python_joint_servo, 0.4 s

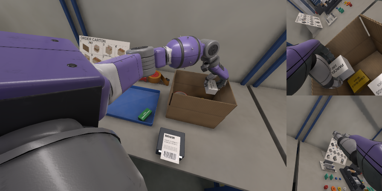R joints 36 100 -39 120 32 -16 64, 467 -369 331, 49 8 -87, 85 15 50, 30, tips 55 104 74, 26 144 97, 4 153 102, -18 147 95. L joints 79 31 -65 58 84 -57 -39, 628 169 190, 11 8 -99, -58 81 0, 40, tips 15 -18 124, 21 -73 125, 4 -73 125, -13 -72 121. Torso joints 527. Base. Head 51 48. Camera 68 61 601, 42 52 -75, 77 -63 0
right.servo_j([0.634, 1.751, -0.683, 2.095, 0.561, -0.272, 1.126])
right.gripper.move(0.030)
right.move_thumb(0.055, 0.104, 0.074)
right.move_index(0.026, 0.144, 0.097)
right.move_middle(0.004, 0.153, 0.102)
right.move_ring(-0.018, 0.147, 0.095)
left.servo_j([1.378, 0.547, -1.135, 1.012, 1.458, -0.988, -0.686])
left.gripper.move(0.040)
left.move_thumb(0.015, -0.018, 0.124)
left.move_index(0.021, -0.073, 0.125)
left.move_middle(0.004, -0.073, 0.125)
left.move_ring(-0.013, -0.072, 0.121)
torso.move(0.527)
base.move(0.000, 0.000, 0.000)
head.move(0.886, 0.841)

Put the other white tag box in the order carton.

right.servo_j([0.635, 1.751, -0.684, 2.095, 0.560, -0.271, 1.126])
right.gripper.move(0.029)
right.move_middle(0.004, 0.153, 0.103)
left.servo_j([1.255, 0.456, -1.105, 0.829, 1.467, -0.866, -0.856])
left.gripper.move(0.025)
left.move_thumb(0.015, -0.031, 0.122)
left.move_index(0.021, -0.066, 0.124)
left.move_middle(0.004, -0.070, 0.124)
left.move_ring(-0.013, -0.070, 0.121)
